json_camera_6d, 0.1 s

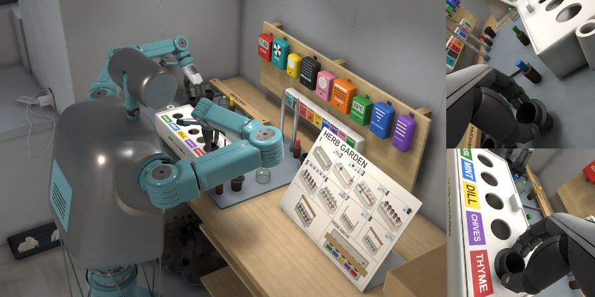R -41 -15 1937, 2 82 57, 26 -55 79, 36, tips 15 19 124, 24 70 125, 7 72 126. L -119 -205 2278, -2 82 57, -71 -41 57, 34, tips 15 -21 124, 24 -70 125, 7 -70 125. Base. Camera 1193, 1 -82 -57
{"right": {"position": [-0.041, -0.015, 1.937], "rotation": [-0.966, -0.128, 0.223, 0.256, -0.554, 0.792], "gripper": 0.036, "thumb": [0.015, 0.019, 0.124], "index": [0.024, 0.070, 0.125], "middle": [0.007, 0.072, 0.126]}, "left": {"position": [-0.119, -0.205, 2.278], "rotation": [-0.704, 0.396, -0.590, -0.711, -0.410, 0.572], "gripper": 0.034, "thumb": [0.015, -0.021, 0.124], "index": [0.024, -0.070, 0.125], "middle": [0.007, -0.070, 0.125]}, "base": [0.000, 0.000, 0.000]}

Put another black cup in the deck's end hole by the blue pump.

{"right": {"position": [-0.041, -0.014, 1.938], "rotation": [-0.966, -0.128, 0.223, 0.256, -0.554, 0.792], "gripper": 0.036, "thumb": [0.015, 0.018, 0.124], "index": [0.024, 0.071, 0.125], "middle": [0.007, 0.073, 0.126]}, "left": {"position": [-0.119, -0.223, 2.263], "rotation": [-0.704, 0.396, -0.590, -0.710, -0.410, 0.572], "gripper": 0.019, "thumb": [0.016, -0.032, 0.122], "index": [0.023, -0.064, 0.124], "middle": [0.007, -0.065, 0.124]}, "base": [0.000, 0.000, 0.000]}
